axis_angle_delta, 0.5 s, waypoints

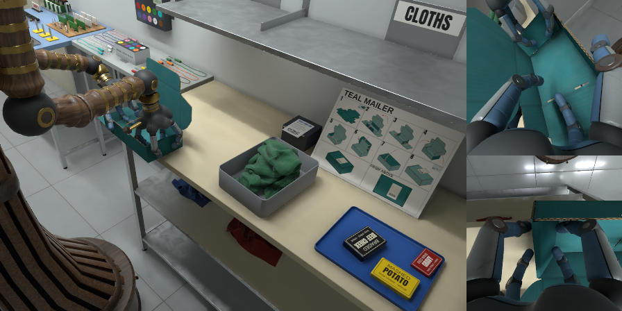R 465 -150 902, 16 4 -99, 72 68 15, 66, tips 0 -47 179, 44 1 179, 0 38 179, -49 0 179. L 498 59 922, 9 -85 -52, -99 -10 0, 176, tips 0 121 175, 15 0 179, 2 -75 179, -45 1 177. Base. Camera -185 -1101 1733, 59 53 -61, 69 -72 4

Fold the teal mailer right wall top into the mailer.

right position: 0.0 -0.7 -0.6; rotation: -0.97 0.25 -0.01 1.6; gripper: 5.0; thumb: 0.0 0.6 -0.2; index: -0.8 -0.1 -0.3; middle: 0.0 -1.0 -0.4; ring: 0.9 0.0 -0.3
left position: -0.3 -0.1 -0.4; rotation: -0.98 -0.07 -0.18 1.0; gripper: 16.1; thumb: 0.0 0.0 0.0; index: 0.0 0.0 -0.1; middle: 0.1 0.9 0.0; ring: -1.7 0.0 0.2
base: 0.0 0.0 0.0
